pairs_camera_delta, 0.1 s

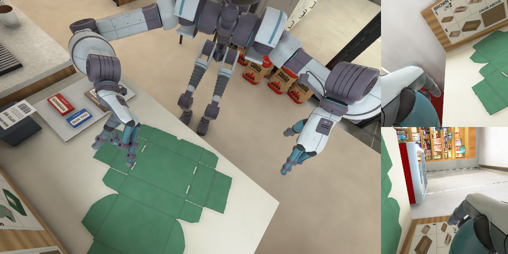R -219 71 526, -30 95 -1, 87 27 -41, 83, tips 21 -14 152, 22 125 154, 8 54 93. L 311 77 597, -16 50 85, 33 -79 52, 85, tips 22 14 152, 22 -130 153, 9 -54 93. Base. Camera 740, 16 -50 -85

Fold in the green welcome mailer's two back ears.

R: position x=-11 y=-2 z=+22 rotation rx=+12.8 ry=+9.2 rz=+0.0 grip=+1 thumb thumb_x=+0 thumb_y=+0 thumb_z=+0 index index_x=+0 index_y=+4 index_z=-2 middle middle_x=+0 middle_y=+0 middle_z=+0 | L: position x=+0 y=+0 z=+0 grip=+1 thumb thumb_x=+0 thumb_y=+0 thumb_z=+0 index index_x=+0 index_y=+0 index_z=+0 middle middle_x=+0 middle_y=+0 middle_z=+0 | base forward=+0 left=+0 turn_left=+0.0
